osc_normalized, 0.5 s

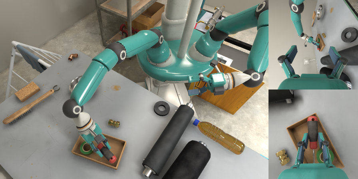R 603 -528 53, 45 33 -83, 60 -80 1, 31. L 462 -152 229, -17 -95 -26, -4 27 -96, 96. Camera 846 -436 814, -57 9 -82, 16 99 0

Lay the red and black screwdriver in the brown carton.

[-0.001, -0.001, -0.134, 0.000, 0.000, 0.000, 1.00, 0.000, 0.000, 0.000, 0.000, 0.000, 0.000, -1.00]
